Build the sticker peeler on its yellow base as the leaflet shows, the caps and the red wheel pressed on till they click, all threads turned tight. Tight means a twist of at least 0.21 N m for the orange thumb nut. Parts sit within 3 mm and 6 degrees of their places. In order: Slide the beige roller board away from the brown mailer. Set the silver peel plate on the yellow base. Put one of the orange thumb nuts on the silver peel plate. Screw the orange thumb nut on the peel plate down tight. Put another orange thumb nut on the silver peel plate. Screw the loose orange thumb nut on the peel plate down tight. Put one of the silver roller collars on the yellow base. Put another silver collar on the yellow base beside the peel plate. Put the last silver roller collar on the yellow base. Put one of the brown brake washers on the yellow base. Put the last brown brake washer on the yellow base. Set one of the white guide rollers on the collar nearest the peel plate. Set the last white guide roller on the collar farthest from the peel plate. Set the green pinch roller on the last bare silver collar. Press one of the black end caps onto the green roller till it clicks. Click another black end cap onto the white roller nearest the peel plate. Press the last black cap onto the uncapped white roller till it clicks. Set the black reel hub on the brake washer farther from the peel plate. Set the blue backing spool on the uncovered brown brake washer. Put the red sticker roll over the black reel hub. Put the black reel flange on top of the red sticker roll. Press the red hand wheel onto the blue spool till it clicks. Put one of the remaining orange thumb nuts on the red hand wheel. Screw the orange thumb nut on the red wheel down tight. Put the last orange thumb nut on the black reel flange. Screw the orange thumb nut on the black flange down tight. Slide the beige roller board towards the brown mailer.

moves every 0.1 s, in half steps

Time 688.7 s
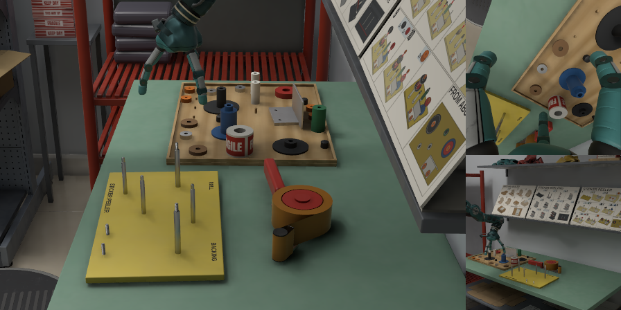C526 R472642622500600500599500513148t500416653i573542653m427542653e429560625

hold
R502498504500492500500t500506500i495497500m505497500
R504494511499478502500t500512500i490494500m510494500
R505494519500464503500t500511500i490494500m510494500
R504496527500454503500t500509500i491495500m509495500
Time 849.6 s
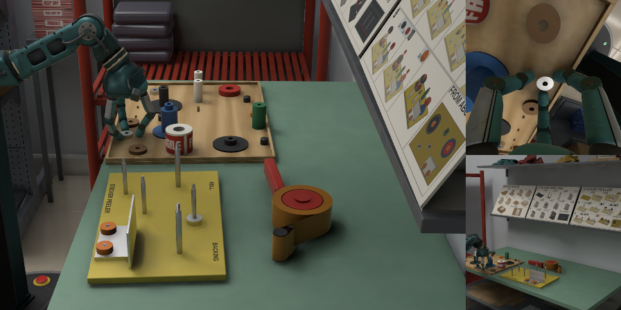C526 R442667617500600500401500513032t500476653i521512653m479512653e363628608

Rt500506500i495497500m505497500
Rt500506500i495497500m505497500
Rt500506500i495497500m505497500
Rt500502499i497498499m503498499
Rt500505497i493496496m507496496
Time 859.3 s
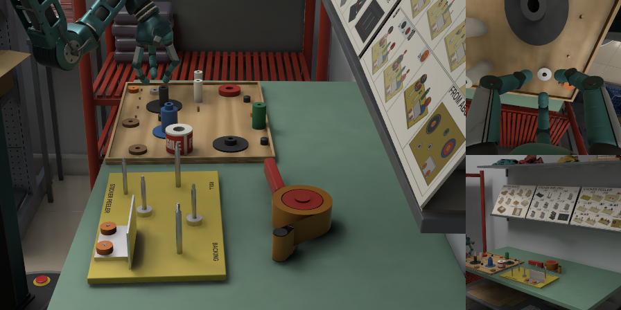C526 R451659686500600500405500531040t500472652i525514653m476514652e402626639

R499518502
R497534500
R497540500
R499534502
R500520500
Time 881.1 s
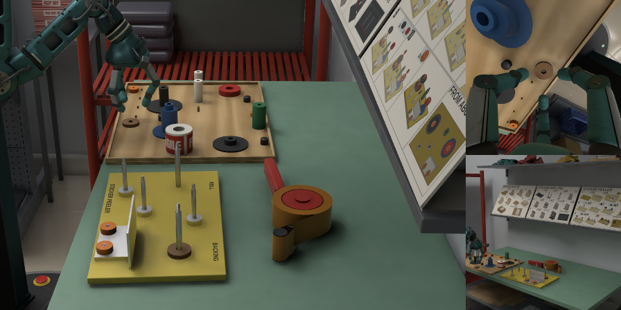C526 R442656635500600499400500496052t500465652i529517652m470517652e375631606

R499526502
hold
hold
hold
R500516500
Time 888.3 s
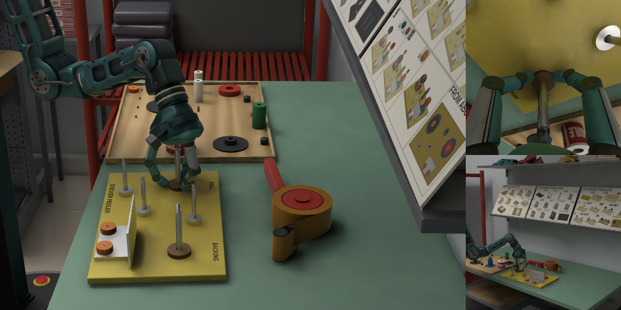C526 R475665556500600500440500580035t500474652i522513652m478513652e409628600

Rt500499500i501500500m499500500
Rt500499500i501501500m499501500
Rt500498500i502501500m498501500
Rt500498500i502501500m498501500
Rt500495500i505503500m495503500
hold
Rm497502500
hold
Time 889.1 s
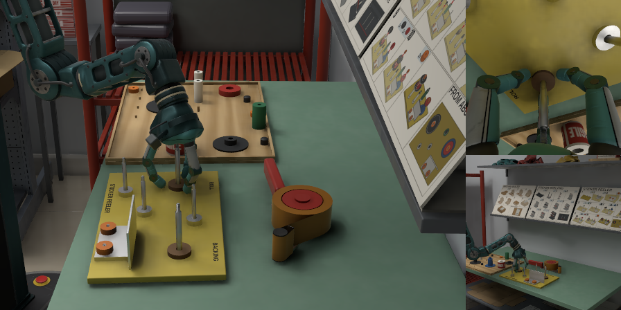C526 R475665556500600500440500580047t500468653i528516653m472516653e409628600

R500496500
R500474500
R500446500
R500416500
R502400501
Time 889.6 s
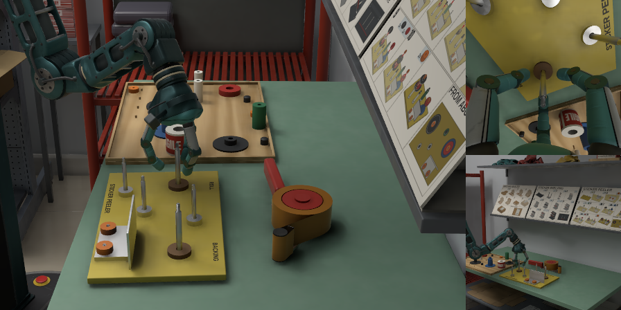C526 R475655556500600500440500580049t500468653i528516653m472516653e411627598

R510400513500496500500
R520416532502494501500
R536446560502488501500
R549472583502484501500
R550492597500482500500
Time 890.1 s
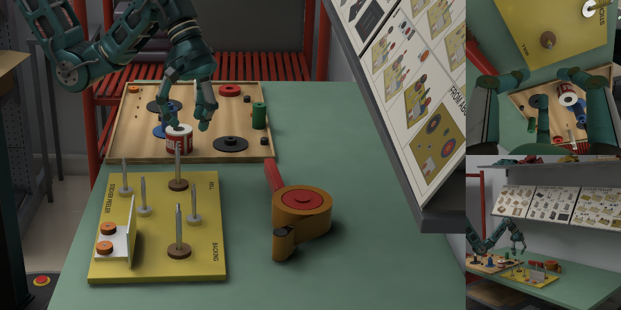C526 R483637569500600500433500574049t500468653i528516653m472516653e422622598

R546496602500482500500
R539498604500480500500
R534498607502480501500
R528500608502482501500
R523500609501482498500
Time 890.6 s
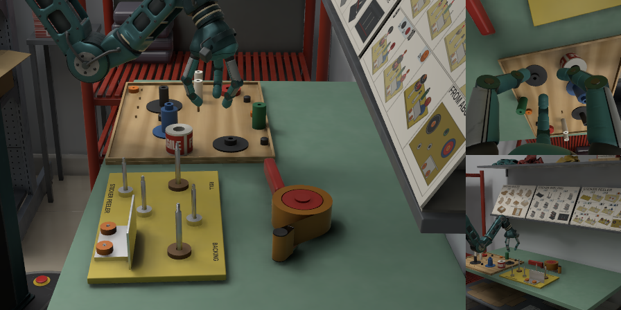C526 R492637597499600500421500562049t500468653i528516653m472516653e427621609

R517502612501482498500
R510504611500482500500
R505506612502482501500
R499506612503482500500
R492506612501480498500
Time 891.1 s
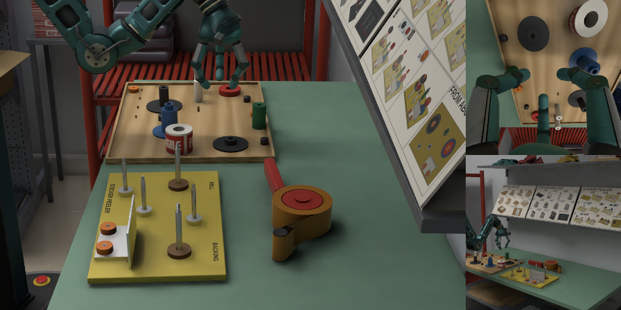C526 R494638623500600500413500549049t500468653i528516653m472516653e427620621

R488508611500480500500
R482510609500482500500
R477512608503482500500
R470516604503482500500
R465520603502482501500
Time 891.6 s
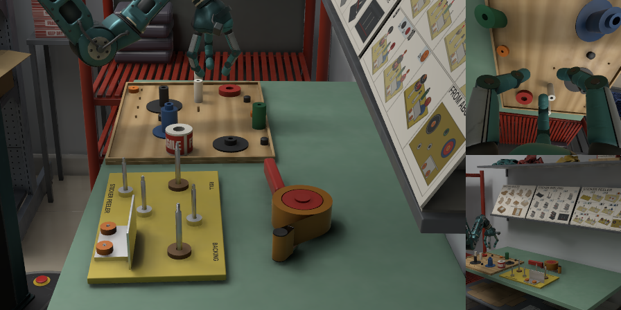C526 R488641653500600500405500533049t500468653i528516653m472516653e424620632

R461524599500484500500
R459530593500484500500
R466536568500488500500
R479536542503492500500
R491524518
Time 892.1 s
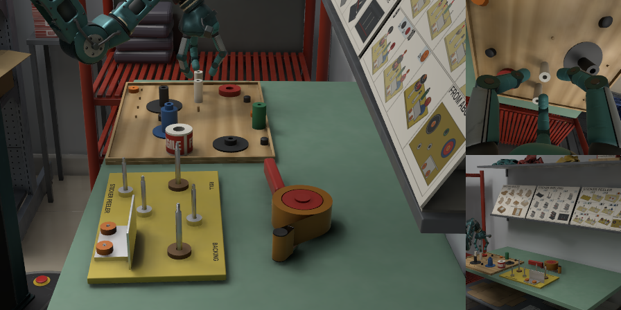C526 R480649671500600500403500522049t500468653i528516653m472516653e418621638

R496510505
hold
hold
Rt500503500i497498500m503498500
Rt500505500i495497500m505497500
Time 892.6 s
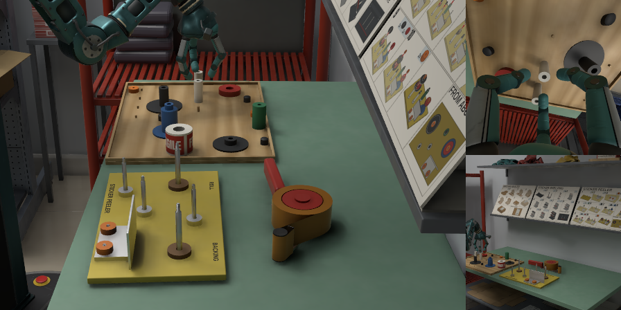C526 R480650672500600500403500522048t500468653i528516653m472516653e417622638

Rt500505500
Rt500501499i498499499m502499499
Rt500509497i489494496m511494496
Rt500502500i498499500m502499500
Rt500506498i492495497m508496497
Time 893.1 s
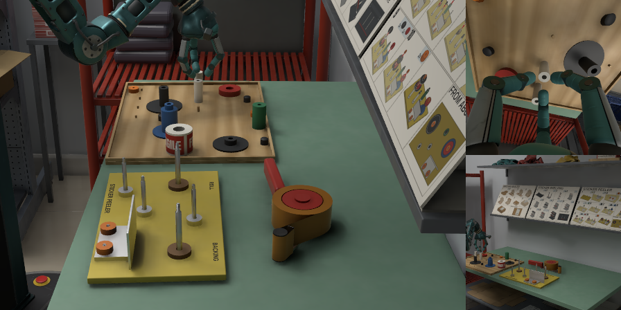C526 R480650672500600501403500522028t500477651i519511651m481511651e417622638

Rt500497502i503502502m497502502
R500502500t500498501
R499518502
R497534500
R497540500
R498534499
